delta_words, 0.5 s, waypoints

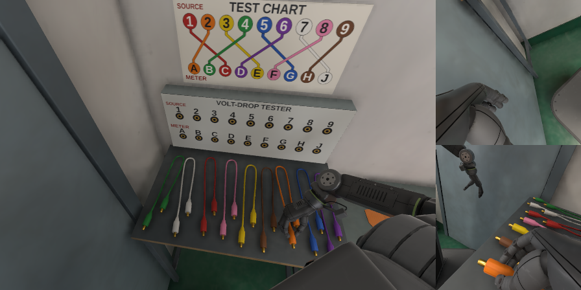R 232 665 241, -2 89 -45, -100 0 6, 14, tips 13 27 104, 20 53 105, 5 54 105, -8 35 48, -18 35 43. L -233 781 -111, 9 94 -33, 37 -34 -86, 81, tips 13 10 103, 18 -89 104, 3 -90 105, -11 -90 102, -24 -88 86. Base. Head -26 47. Camera 1574, 0 73 68, 100 0 0

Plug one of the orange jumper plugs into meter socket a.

R up 3 tipaway 0 close 14t500513496i499494498m500492497r499501499l500500500 L right 0t500500500 B500500500
